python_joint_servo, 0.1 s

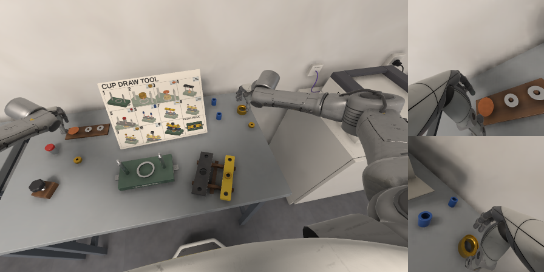R joints 51 53 -71 78 46 -37 47, 763 -349 915, -1 0 -100, 99 12 -1, 67, tips 12 9 134, 26 92 135, 6 93 135, -11 43 71. L joints 53 55 -76 59 58 -32 49, 782 516 911, -1 0 -100, -97 -24 1, 31, tips 14 -18 124, 17 -83 124, 7 -47 80, -11 -43 71. Torso joints 864. Base. Camera 131 -15 1554, 58 -12 -80, -20 -98 0
right.servo_j([0.887, 0.931, -1.247, 1.363, 0.810, -0.654, 0.822])
right.gripper.move(0.067)
right.move_thumb(0.012, 0.009, 0.134)
right.move_index(0.026, 0.092, 0.135)
right.move_middle(0.006, 0.093, 0.135)
right.move_ring(-0.011, 0.043, 0.071)
left.servo_j([0.934, 0.960, -1.333, 1.021, 1.006, -0.563, 0.859])
left.gripper.move(0.031)
left.move_thumb(0.014, -0.018, 0.124)
left.move_index(0.017, -0.083, 0.124)
left.move_middle(0.007, -0.047, 0.080)
left.move_ring(-0.011, -0.043, 0.071)
torso.move(0.864)
base.move(0.000, 0.000, 0.000)

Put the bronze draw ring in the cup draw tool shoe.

right.servo_j([0.887, 0.930, -1.248, 1.360, 0.813, -0.653, 0.819])
right.move_index(0.026, 0.093, 0.135)
right.move_ring(-0.010, 0.043, 0.072)
left.servo_j([0.928, 0.953, -1.333, 1.012, 0.987, -0.558, 0.870])
left.gripper.move(0.032)
left.move_thumb(0.014, -0.017, 0.124)
left.move_index(0.017, -0.084, 0.125)
left.move_ring(-0.011, -0.043, 0.072)
base.move(0.000, 0.000, -0.001)
